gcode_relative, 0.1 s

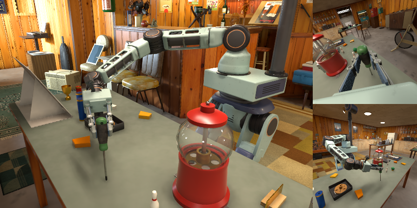R 658 50 162, 27 93 -27, 96 -28 0, 31. Base. Camera 864 665 486, -51 -78 -36, -84 55 0

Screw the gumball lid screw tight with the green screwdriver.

G91 G1 X0.2 Y-0.8 Z0.0 A-5.0 B1.8 C0.0 S0.1
